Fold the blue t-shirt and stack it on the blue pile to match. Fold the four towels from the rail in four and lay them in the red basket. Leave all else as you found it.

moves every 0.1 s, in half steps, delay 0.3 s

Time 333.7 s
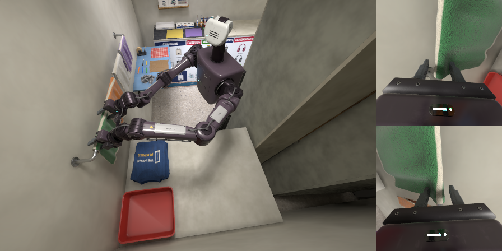C559 R374658363413547489453412495049e455663446 L379658317412547490546588505052e516637323

L503498505500500500497
R503498505498500501497
L503496505500500500497
R501498506500500500497
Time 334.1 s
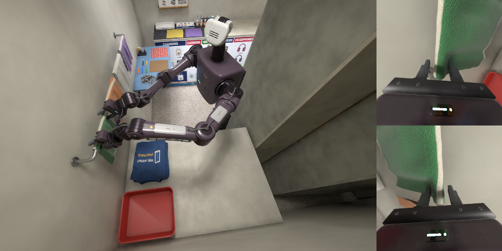C559 R374658363412547490453412494043e455663446 L379658318412547490546588505043e516637323

L502498503500500500497
R503498505500500500497
L502498503500500500497
R503498505500502500497
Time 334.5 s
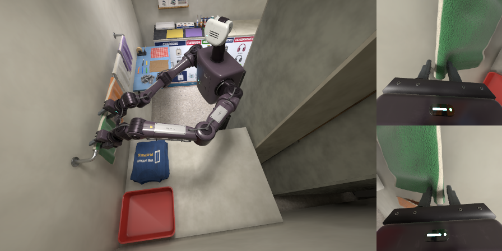C559 R374658363412547489453412494037e455663446 L379658318412547490547588505037e516636323

L505496504500500500497
R502496503500500500497
L503496505498500501497
R503496505498500501497
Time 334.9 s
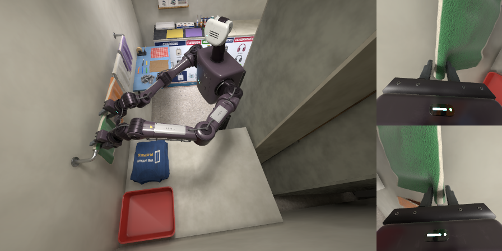C559 R374658363412547490453412494031e455663446 L379658318412547490547588505031e516636323

L502496503500500500497
R501496506500500500497
L500494504500500500497
R501494506498500501497
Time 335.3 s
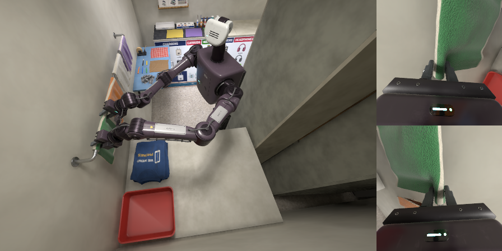C559 R374658363412547490453412495026e455663446 L379658318412547490547588505026e516637323

L500494504499500503497
R500494504499500503497
L500494504498498501497
hold
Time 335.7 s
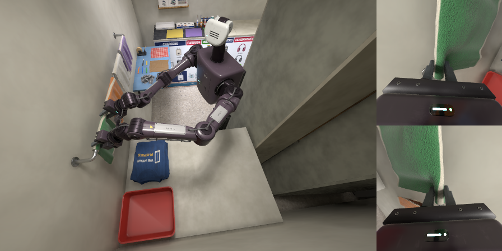C559 R374658363413547490453412495023e455663446 L380658318413548490548588505024e515636323

hold
R504492507500500500500 L503492505
R507492508 L507490505
R508490507 L510488506
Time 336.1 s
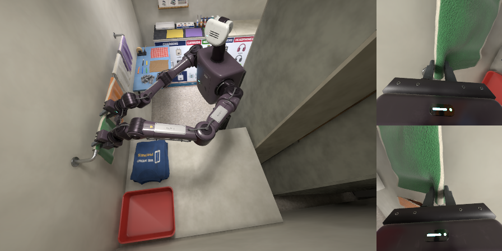C559 R374658363412547490453412495023e455663446 L380658318413548489547588505024e516636323

R513488507 L513488507
R516486507 L516486507
R516486507 L516486507
R516488507 L513488507501502502497
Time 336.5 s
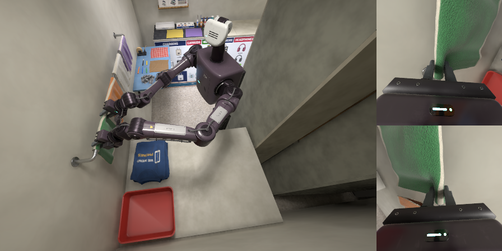C559 R375658363413548490453412494023e455663446 L380658318413548489547588505024e516636323

R513488507 L513490507
R511490507499500503497 L513488507
R508494507498500501497 L510490506498500501497
R504502507 L506498506498500501497
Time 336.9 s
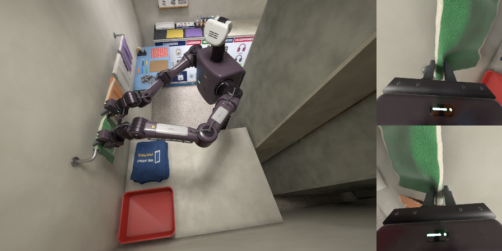C559 R377657363413548490453412494022e455663447 L382657318413548490547588505023e518636322

R503502505500500500497 L505504504500500500497
R507498505 L508500502500500500497
R512494505500500500497 L511498503500500500497
R512494505 L512496505500500500497
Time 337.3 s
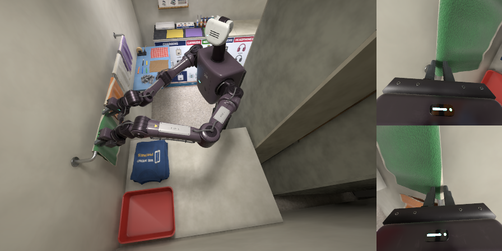C559 R379655364412547489453412495020e454663447 L384655318412546490546589505018e520636321

R508496507500500500497 L507498505499500498497
L503498505499500498497
R498500505500500500497
L500498504500500500497
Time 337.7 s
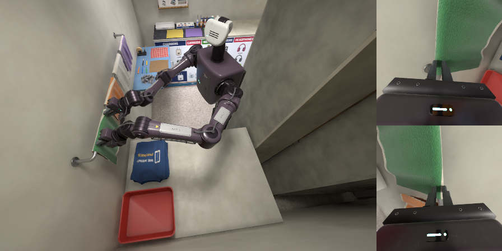C559 R380655364412547489453412495011e454663448 L386655318412547490546588505010e521636320

R502498503500500500497
L504498502
R505498504
hold
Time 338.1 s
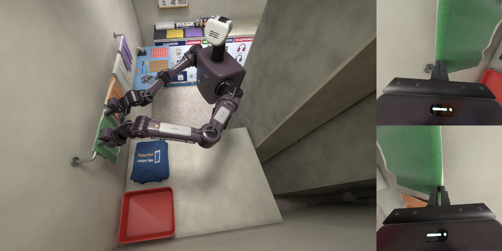C559 R380655364412547489453412495000e454663448 L385655318412547490547588505000e521636320

hold
L501498506
hold
hold
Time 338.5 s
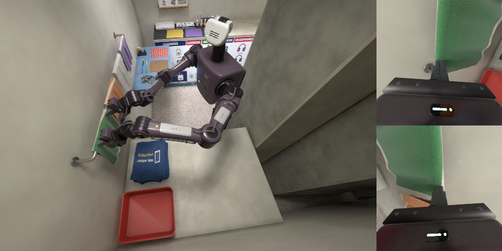C559 R380655364412547489453412494000e454663448 L386655318412547490547588505000e521636320

hold
hold
R505496504500500500540 L505496504500500500540
R507494505500500500540 L506496503500500500540
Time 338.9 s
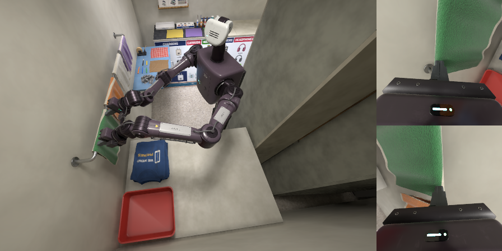C559 R380655364412547489453412494000e454663448 L385655319412547490547588505000e521636320

R507494505500500500540 L509494504500500500540
R507494505500502500540 L509494504500500500540
R506492506498502501540 L505494504500500500540
R500494504 L499494503500500500537
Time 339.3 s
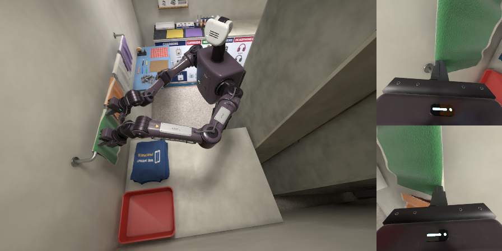C559 R381655364412547489453412494000e454663448 L386655318412547490547588505000e521636320

R493498504500500500500 L493498504
R489502504 L489502504
R486504503 L488504502
R488506502 L488504502
